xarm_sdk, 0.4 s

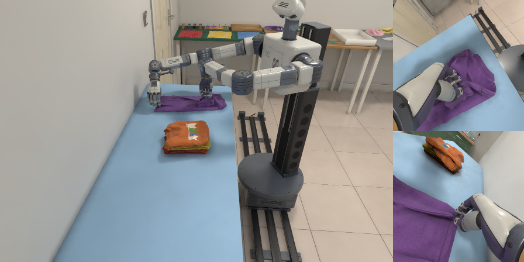R 713 -234 34, -1 15 -99, 37 92 14, 0, tips 16 44 122, 21 57 126, 4 55 124, -12 51 121, -27 53 109. L 409 -173 57, -1 33 -95, 27 91 31, 0, tips 15 -42 122, 21 -57 125, 4 -55 124, -13 -53 121, -28 -55 109. Base. Camera 1037 1223 816, -30 -78 -55, -93 36 1
right.set_servo_cartesian([712.7, -233.5, 34.5, 172.0, -3.9, 158.9])
right.set_gripper_position(0)
right.move_thumb(16.1, 43.8, 122.4)
right.move_index(21.4, 57.0, 125.8)
right.move_middle(4.1, 54.9, 124.1)
right.move_ring(-12.3, 51.0, 121.5)
right.move_little(-27.1, 53.2, 109.3)
left.set_servo_cartesian([409.2, -172.5, 57.5, 161.7, -5.4, 165.2])
left.set_gripper_position(0)
left.move_thumb(15.3, -41.8, 122.4)
left.move_index(21.4, -57.4, 125.0)
left.move_middle(4.2, -55.0, 123.9)
left.move_ring(-12.6, -52.5, 121.3)
left.move_little(-28.0, -54.7, 109.3)
base.move(0.0, 0.0, 0.0)

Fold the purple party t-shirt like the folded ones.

right.set_servo_cartesian([708.9, -246.3, 29.0, 170.7, -3.9, 159.8])
right.move_thumb(16.0, 51.9, 119.4)
right.move_index(20.6, 48.3, 122.7)
right.move_middle(4.2, 52.7, 123.1)
right.move_ring(-12.3, 51.6, 121.5)
right.move_little(-27.0, 53.2, 109.4)
left.set_servo_cartesian([406.2, -185.0, 44.3, 159.8, -5.2, 165.4])
left.move_thumb(16.6, -49.8, 119.4)
left.move_index(20.8, -51.0, 123.1)
left.move_middle(4.3, -54.3, 123.3)
left.move_little(-27.9, -54.9, 109.3)
